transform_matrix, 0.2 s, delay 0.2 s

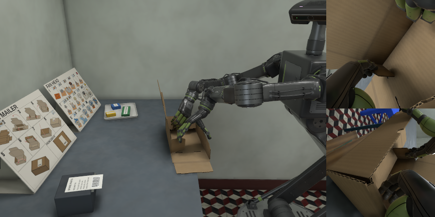R 601 -104 45, 65 -6 -76, -9 98 -16, 45, tips 15 17 124, 19 80 125, 4 74 125, -13 72 122, -27 73 109. L 521 89 54, -10 43 -90, -98 -19 2, 96, tips 15 23 117, 23 -118 117, 1 -115 119, -13 -117 115, -28 -114 95. Base. Camera 610 1115 605, 5 -93 -36, -100 -4 -2
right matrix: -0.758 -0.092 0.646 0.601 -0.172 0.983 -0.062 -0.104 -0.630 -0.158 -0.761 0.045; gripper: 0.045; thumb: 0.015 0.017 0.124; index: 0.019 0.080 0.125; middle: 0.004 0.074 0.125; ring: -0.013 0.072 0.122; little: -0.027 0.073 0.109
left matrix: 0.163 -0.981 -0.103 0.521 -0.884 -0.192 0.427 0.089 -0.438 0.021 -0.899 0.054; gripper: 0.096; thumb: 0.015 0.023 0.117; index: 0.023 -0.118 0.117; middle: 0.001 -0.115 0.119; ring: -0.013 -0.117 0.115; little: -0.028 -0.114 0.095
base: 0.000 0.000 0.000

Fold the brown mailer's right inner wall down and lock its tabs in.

right matrix: -0.778 -0.049 0.626 0.600 -0.070 0.997 -0.009 -0.109 -0.624 -0.051 -0.779 0.066; gripper: 0.054; thumb: 0.016 0.012 0.124; index: 0.019 0.084 0.125; middle: 0.004 0.078 0.125; ring: -0.013 0.077 0.122; little: -0.027 0.078 0.109
left matrix: 0.135 -0.983 -0.127 0.519 -0.884 -0.178 0.433 0.088 -0.448 0.054 -0.893 0.049; thumb: 0.015 0.023 0.118; index: 0.013 -0.103 0.122; middle: 0.020 -0.119 0.117; ring: -0.013 -0.118 0.115
